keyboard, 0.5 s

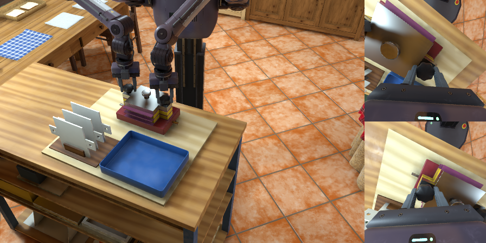R -244 906 1229, 0 100 0, 100 0 5, 44. L -85 904 1146, 0 100 0, 100 0 5, 42. Base. Camera 1052, -1 67 75, 100 2 0

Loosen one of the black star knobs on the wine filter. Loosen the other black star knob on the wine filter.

R> q23 x13 L> q24 x11
